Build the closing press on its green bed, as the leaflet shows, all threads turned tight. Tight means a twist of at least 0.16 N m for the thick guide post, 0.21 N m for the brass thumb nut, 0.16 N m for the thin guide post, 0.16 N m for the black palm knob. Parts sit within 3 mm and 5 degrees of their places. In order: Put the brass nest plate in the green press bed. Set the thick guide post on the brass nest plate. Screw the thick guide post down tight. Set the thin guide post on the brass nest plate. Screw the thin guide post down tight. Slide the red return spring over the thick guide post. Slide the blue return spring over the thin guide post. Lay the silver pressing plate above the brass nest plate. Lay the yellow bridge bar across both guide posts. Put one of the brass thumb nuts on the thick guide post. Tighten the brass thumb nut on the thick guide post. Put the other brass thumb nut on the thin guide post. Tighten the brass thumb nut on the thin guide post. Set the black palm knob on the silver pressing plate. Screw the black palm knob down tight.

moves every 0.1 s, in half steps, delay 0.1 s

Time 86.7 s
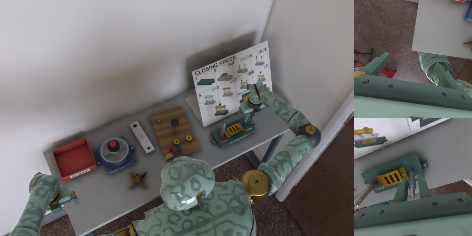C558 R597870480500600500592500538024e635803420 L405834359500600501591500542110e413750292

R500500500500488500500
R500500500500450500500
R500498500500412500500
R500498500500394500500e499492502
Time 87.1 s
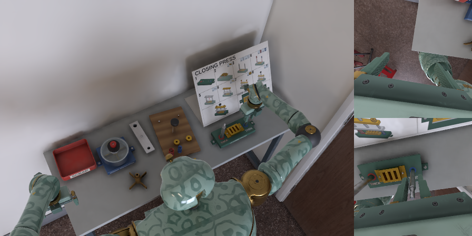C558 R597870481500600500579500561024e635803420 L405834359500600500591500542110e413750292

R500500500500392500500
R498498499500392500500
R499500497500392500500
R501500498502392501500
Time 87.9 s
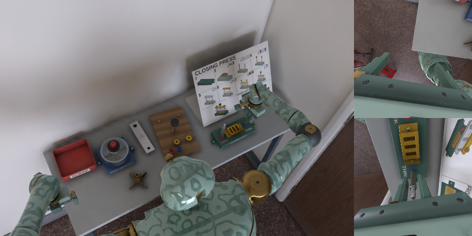C558 R597870481500600500426500567024e635801420 L405834359500600500591500542110e413751292

R501498498500392500500
R501498498500392500500
R500498500502392501500
R500500500502394501500
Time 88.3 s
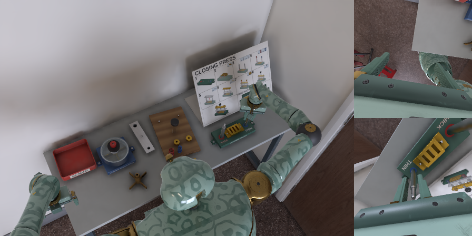C558 R597870481500600499400500501024e635800420 L405834359500600500591500542110e413751292

R501500498500404500500
R501498498500442500500
R500498500
R500500500500498500500
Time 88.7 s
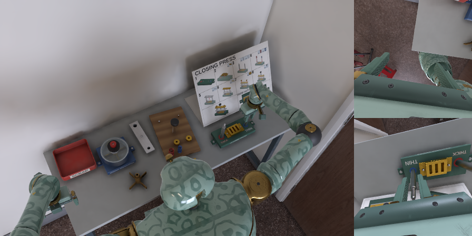C558 R597870480500600500415500448024e635800420 L405834359500600500591500542110e413751292

hold
R500500500500500500476
hold
hold
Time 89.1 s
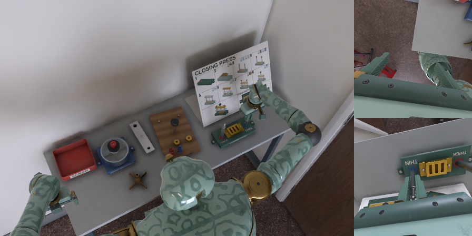C558 R597870481500600500415500447012e635800420 L405834359500600501591500542110e413751292

hold
R500498500500510500500
R500498500500546500500
R501498498500582500500
R501498498500596500500e500496500
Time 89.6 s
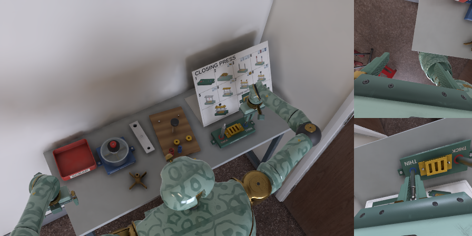C558 R597870480500600500405500469012e635801420 L405834359500600500591500542110e413751292

R500498500500596500500
R500498500500596500500
R500498500500598500500
R503498499500598500500
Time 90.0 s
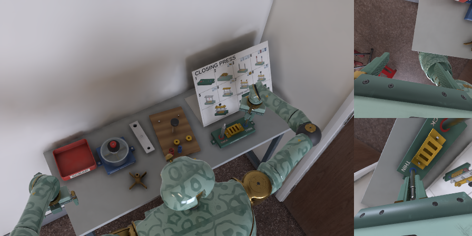C558 R597870480500600500406500533012e635800420 L405834359500600501591500542110e413750292

R503498499500598500500
R503498499500598500500
R503498499500598500500
R503498499500598500500
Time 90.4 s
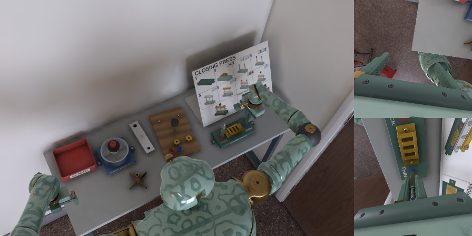C558 R597870481500600500453500588012e635802420 L405834359500600500591500542110e413750292

R501498498500596500500e499496502
R501498498500590500500
R500498500500580500500
R500498500500562500500
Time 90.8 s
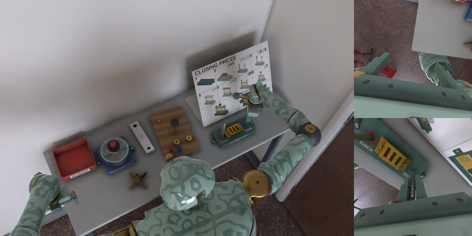C558 R597870481501600500522500598013e635801420 L405834359500600501591500542110e413750292

R500498500500546500500
R500498500500536500500
R500498500500528500500
R500498500500516500500
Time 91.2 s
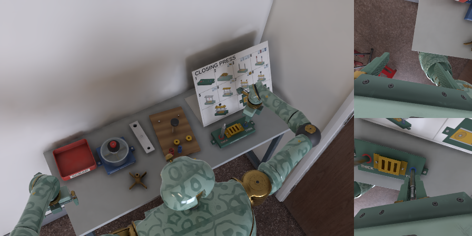C558 R597870480501600499559500581012e635802420 L405834359500600500591500542110e413750292

hold
hold
R500498500502512501500
R500498500502522501500
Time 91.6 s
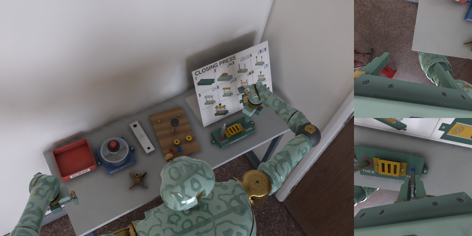C558 R597870480501600499562500579012e635802420 L405834359500600501591500542110e413750292

R500498500500516500500
hold
hold
R500498500500502500531
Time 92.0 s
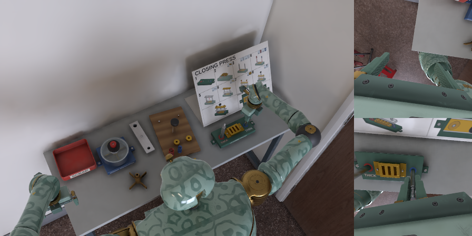C558 R597870481500600500569500572012e635802420 L405834359500600501591500542110e413750292

hold
hold
hold
R501484498
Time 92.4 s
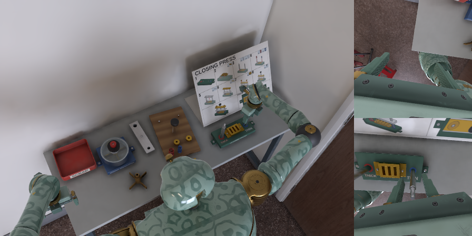C558 R597870481500600500570500572043e635802420 L405834359500600501591500542110e413750292

R501456498
R497426496500496500500
R493402496500492500500
R476398490500486500500
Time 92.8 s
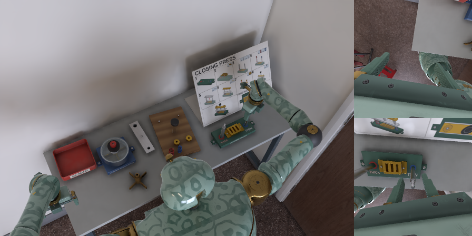C558 R597858480500600500568500573043e636799419 L405834359500600500591500542110e413750292

R447410476500478500500
R421438465498472499500e483474518
R403474457498468499500
R397504455498464499500
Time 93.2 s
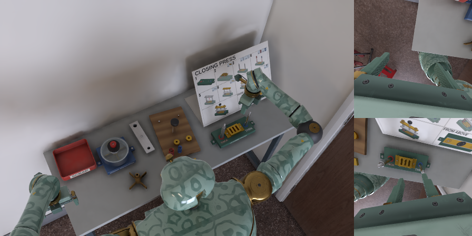C558 R584841475501600500555499584043e632794423 L405834359500600500591500542110e413751292

R397522455500462500500
R397532455499460502500
R397538455499460502500
R397542455499460502500
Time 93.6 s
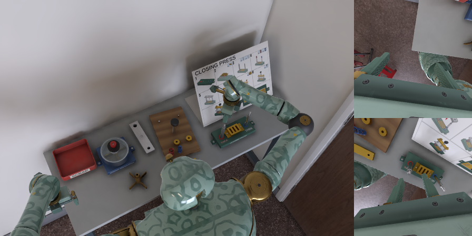C558 R564846466501600500532499595043e626795429 L405834359500600500591500542110e413751292

R399542456499458502500
R399542456499460502500e428510541
R399544456499462502500e420510539
R399546456500464500500
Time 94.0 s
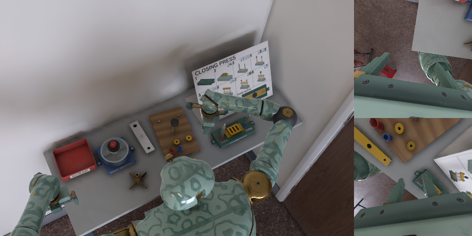C558 R542855456501600500501500600043e612797438 L405834359500600500591500542110e413751292

R401546457500466500500
R404548456499468502500
R407548458501472503500
R422542463501482503500
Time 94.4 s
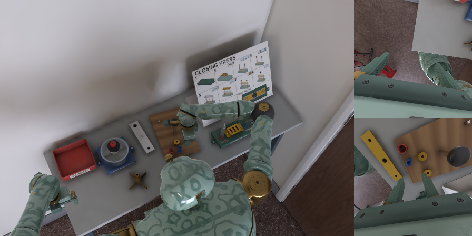C558 R518866445501600500473500596043e587803445 L405834359500600500591500542110e413751292

R444532473499492502500
R467520485
R486508493
hold
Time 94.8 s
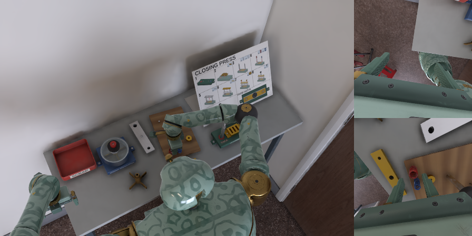C558 R507872440501600500467500594043e579806446 L405834359500600500591500542110e413751292

hold
hold
R501512503500500500494
R500526504
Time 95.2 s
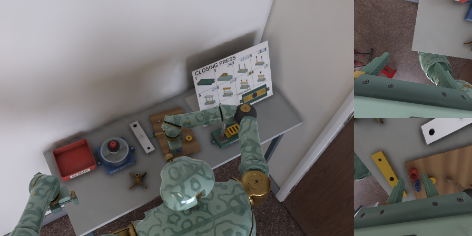C558 R507872440500600500467500594043e579806446 L405834359500600501591500542110e413751292

R500524504
R501516503
R500508500
hold
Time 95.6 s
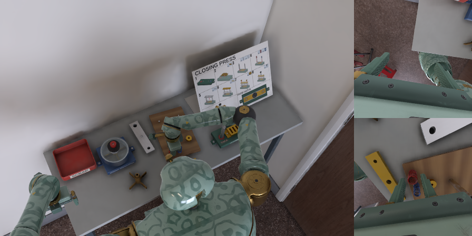C558 R507877440500600500467500594037e578809445 L405834359500600501591500542110e413751292

hold
R501498498502500501483
hold
hold
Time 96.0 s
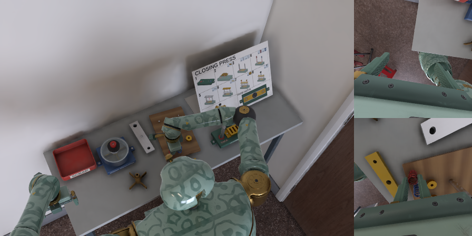C558 R507877440500600501467499594023e578809445 L405834359500600501591500542110e413751292

hold
R500496500
R502474501
R504448500
R514422503498500499500
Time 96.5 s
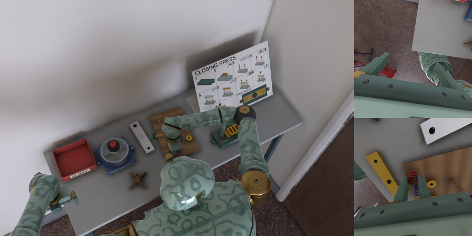C558 R507873440500600501467499594023e579806446 L405834359500600500591500542110e413751292

R529406509
R550408517
R570420526
R587436532
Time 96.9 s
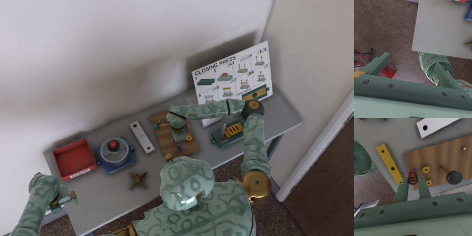C558 R515854444500600500467500594023e590795445 L405834359500600501591500542110e413751292

R597452535e594468473
R601462535e590472466
R603466536
R605472537
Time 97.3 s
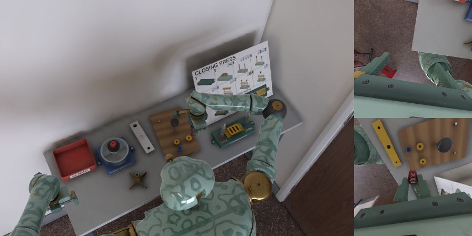C558 R536844452500600500467500594023e610789438 L405834359500600501591500542110e413750292

R605478537
R602490538498500499500
R594504536
R572516527
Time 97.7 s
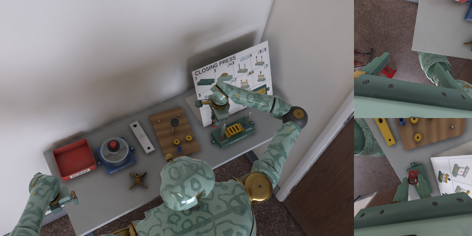C558 R558840460500600499467501594023e625790429 L405834359500600501591500542110e413751292

R544520519
R520514509
R508504502
R503500499
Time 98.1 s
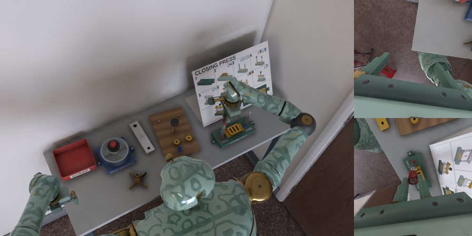C558 R566843464500600499467501594023e628792426 L405834359500600501591500542110e413750292

hold
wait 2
R498500499
hold
hold
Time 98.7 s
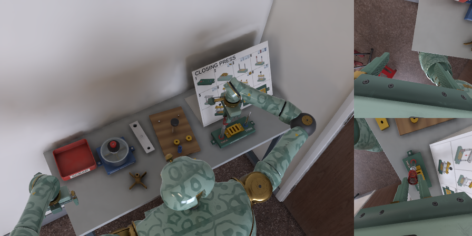C558 R567843464501600499467501594023e628792426 L405834359500600500591500542110e413750292

hold
R500498500503500495500
R497500501506500492500
R497510501506500494500
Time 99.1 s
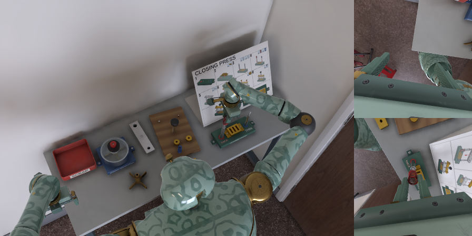C558 R566844464503600501467500594023e628792427 L405834359500600500591500542110e413750292

R500522500
R501532498
R501536498
R500530500
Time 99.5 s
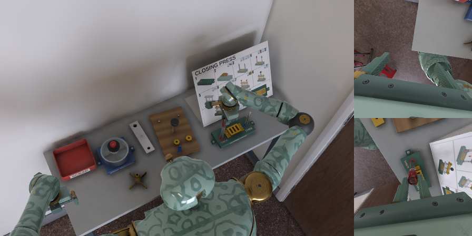C558 R566849464505600502467499594023e627793427 L405834359500600500591500542110e413750292

R500520500500500500500
R501510498
hold
hold
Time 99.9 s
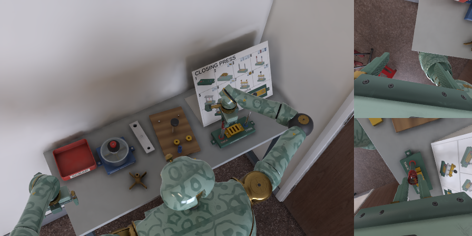C558 R566853464505600502467499594023e627795428 L405834359500600501591500542110e413750292

R502524501
R502552501
R502572501
R500578500
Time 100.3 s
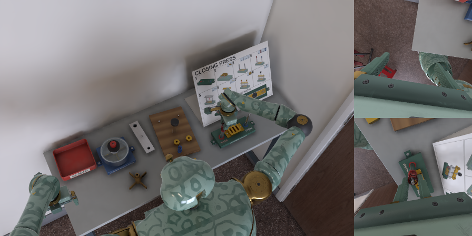C558 R566863464505600502467500594023e627799428 L405834359500600501591500542110e413750292

R500568500e492516507
R500550500
R500530500
R500516500500500500500
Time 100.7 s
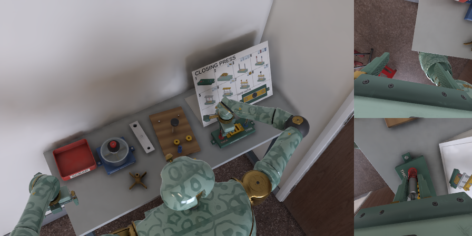C558 R566875464505600502467500594023e626802429 L405834359500600501591500542110e413751292

R500506500
hold
hold
R500500500
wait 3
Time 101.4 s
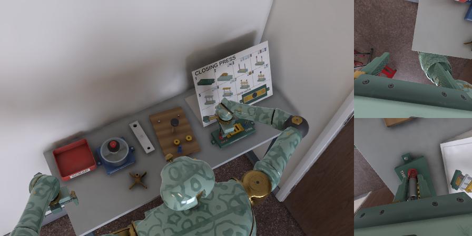C558 R566876464505600502467500594023e625802429 L405834359500600501591500542110e413751292

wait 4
R500500500500500500517
hold
hold
hold
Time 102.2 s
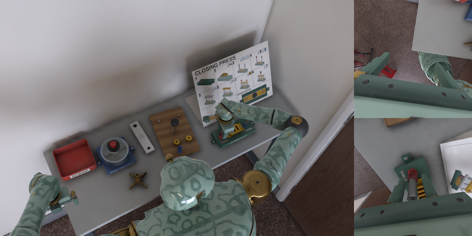C558 R566876464505600502467500594040e625802429 L405834359500600500591500542110e413751292

R501492498
R500468500
R498438499
R495410497
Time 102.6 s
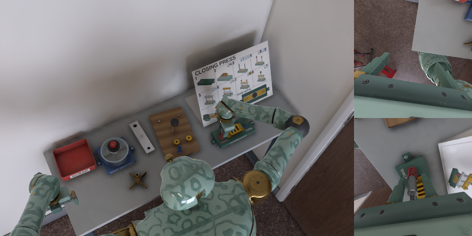C558 R566871464505600502467500594040e626801429 L405834359500600500591500542110e413751292

R481402492
R444432477
R406470464499500502500
R390500460498500504500e428492546
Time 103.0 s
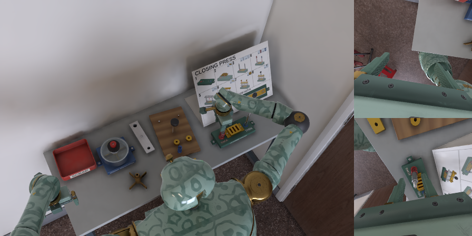C558 R558854461505600502467499594040e624795430 L405834359500600501591500542110e413750292

R391518458498500504500
R395534458498500504500
R399548460497500505500
R406556464
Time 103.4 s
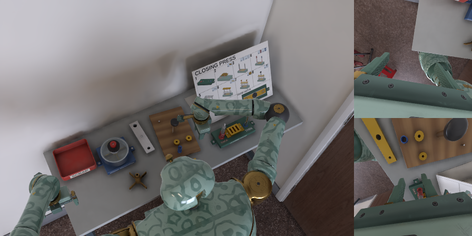C558 R534859451503600501467500595040e607796440 L405834359500600500591500542110e413750292

R416558467500500504500
R434546474
R457530484
R480514491
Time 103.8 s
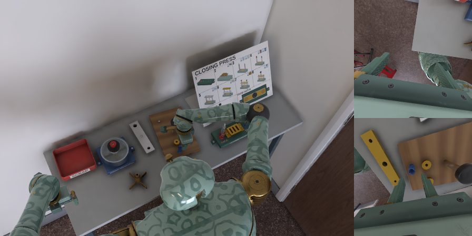C558 R518870445501600500467500595040e591803445 L405834359500600500591500542110e413750292

hold
hold
hold
hold
R503516499500500500492
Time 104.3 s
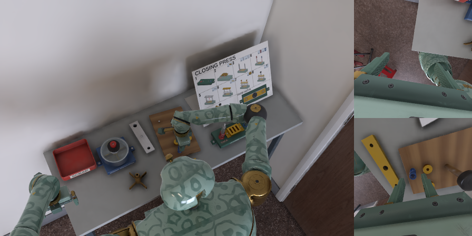C558 R516871444500600500467500595040e588805445 L405834359500600501591500542110e413750292

R503530499
R502528501
R500516500
R501508498
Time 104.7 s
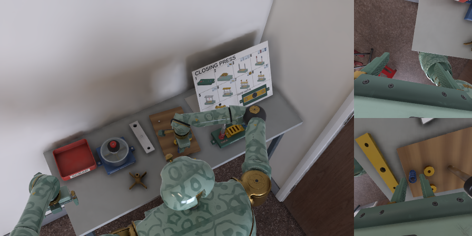C558 R517876444500600500467500595032e588807445 L405834359500600500591500542110e413751292

hold
hold
hold
R500498500500500500483
hold
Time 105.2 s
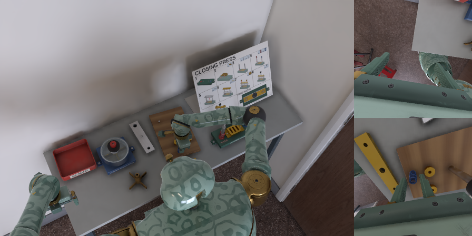C558 R517877444500600500467500595032e588808445 L405834359500600501591500542110e413750292

hold
hold
R505486503
R514464507
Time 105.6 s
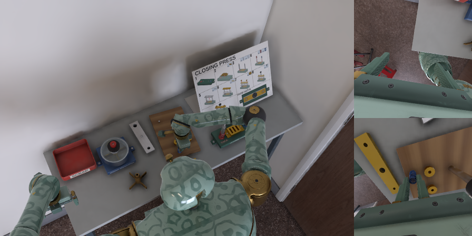C558 R517876445500600500467500595018e589807445 L405834359500600500591500542110e413750292

R534450520
R561444539
R579446551
R588450556
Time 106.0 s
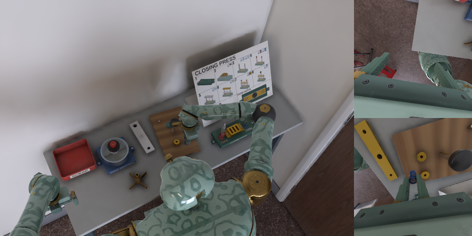C558 R529864453500600500467500595018e601800442 L405834359500600501591500542110e413751292

R590452557500500500500e569468473
R589452554e563468470
R590452552
R593452551
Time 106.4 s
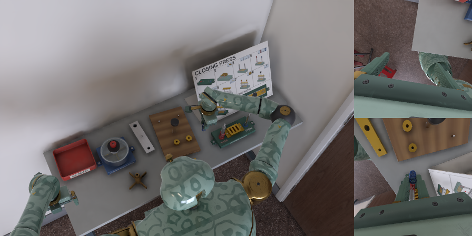C558 R546855464499600500467500594018e612796437 L405834359500600501591500542110e413751292

R596456549
R601460544
R603462536
R608466528
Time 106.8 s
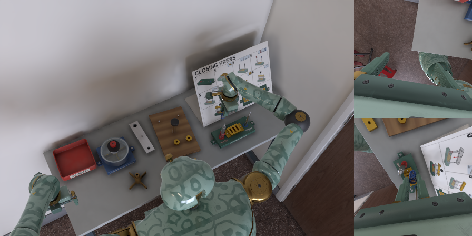C558 R570845475500600500467500595018e626792428 L405834359500600501591500542110e413751292

R609474521
R607484520
R588498517
R561512512
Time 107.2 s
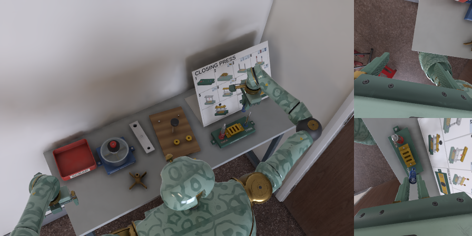C558 R591841480499600500467500595018e633793422 L405834359500600501591500542110e413751292

R535514507
R514508503
hold
hold
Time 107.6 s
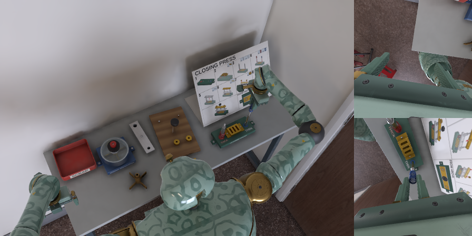C558 R597843481500600500468500595018e636794419 L405834359500600501591500542110e413751292

R498510499
R500524500
R501532498
R501534498
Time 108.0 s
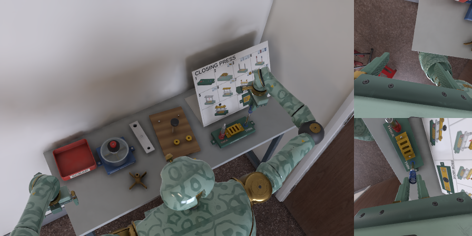C558 R597847481501600500467500595018e636795419 L405834359500600500591500542110e413751292

R501528498
R500522500
R500510500
hold
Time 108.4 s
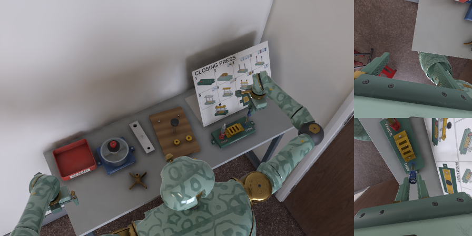C558 R597853481500600500467500595018e636797419 L405834359500600500591500542110e413751292

hold
hold
R501524498
R501552498499500497500e499502502
R502572501
